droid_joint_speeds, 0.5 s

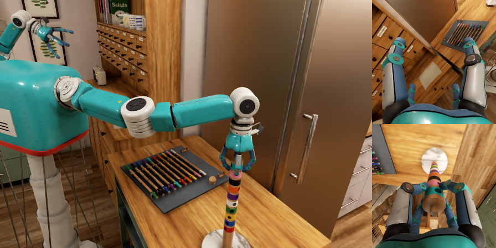R joints -46 81 63 47 -103 102 -78, 38 -850 1191, 2 0 -100, -97 -26 -2, 30, tips 0 -22 123, 22 0 123, 0 21 123, -21 0 122. L joints 70 67 -12 128 -77 76 -56, 360 146 1455, 43 -72 -55, -80 -59 14, 126, tips 0 73 123, 73 0 123, 0 -73 123, -73 0 123. Torso joints 624. Base. Camera -629 -966 1628, 84 36 -41, 40 -91 2

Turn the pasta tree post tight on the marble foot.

[0.07, 0.02, 0.03, -0.04, -0.09, 0.06, 1.97, 0.89, 0.000, 0.010, -0.008, -0.013, -0.002, -0.010, 0.000, -0.012, -0.010, 0.014, -0.002, -0.010, 0.04, 0.00, 0.00, -0.03, 0.02, 0.02, 0.00, 0.00, 0.000, 0.000, 0.000, 0.000, 0.000, 0.000, 0.000, 0.000, 0.000, 0.000, 0.000, 0.000, -0.012, 0.000, 0.000, 0.000]
